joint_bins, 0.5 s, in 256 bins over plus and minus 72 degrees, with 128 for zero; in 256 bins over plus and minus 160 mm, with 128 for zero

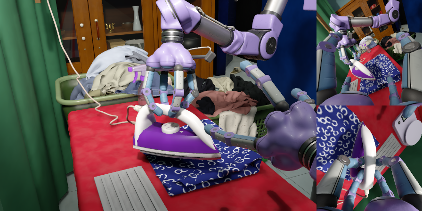R joints 28 -4 87 54 -125 65, 686 -168 176, 25 23 -94, 93 -32 17, 39, tips 0 -29 178, 30 4 177, 2 29 177, -28 -2 177. L joints 43 3 34 -152 146 122, 604 46 220, -34 -94 0, -91 33 26, 195, tips 0 110 179, 110 0 179, 0 -110 179, -110 0 179. Camera 1121 437 491, -51 -77 -37, -82 56 -4

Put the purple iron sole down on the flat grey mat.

148 121 95 96 157 145 31 128 128 128 128 128 128 127 128 128 128 128 128 128 128 128 128 128 128 255 128 128 128 128 128 128 128 128 128 128 128 128
